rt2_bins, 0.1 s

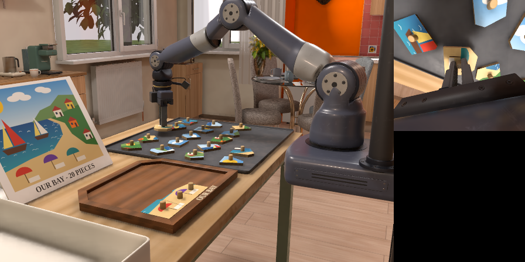R 673 -80 50, 0 1 -100, -73 68 1, 11. Base. Camera -79 1138 376, 44 -87 -24, -89 -45 0

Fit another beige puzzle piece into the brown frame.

0 116 141 135 127 129 111 255 128 128 128
